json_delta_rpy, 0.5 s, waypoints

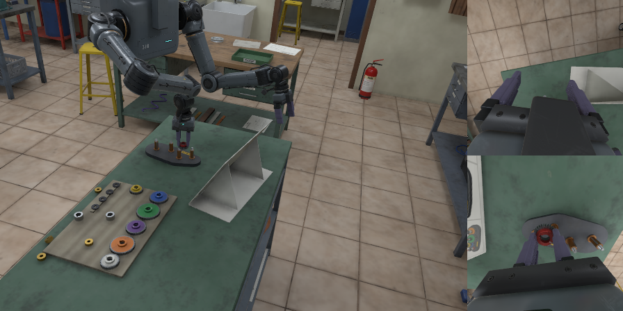R 314 -69 122, 0 0 -100, -80 -59 0, 31. L 609 310 226, 34 0 -94, 0 -100 0, 94. Base. Camera 1354 -1165 1031, -48 69 -54, 79 61 8

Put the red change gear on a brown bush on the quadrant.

{"right": {"position": {"x": 10.2, "y": 48.2, "z": -7.4}, "rotation": {"roll": 0.2, "pitch": 0.0, "yaw": 11.9}, "grip": 0.00}, "left": {"position": {"x": 0.1, "y": 0.0, "z": 0.2}, "rotation": {"roll": -0.1, "pitch": 0.0, "yaw": 0.0}}, "base": {"forward": 0.2, "left": 0.1, "turn_left": 0.0}}
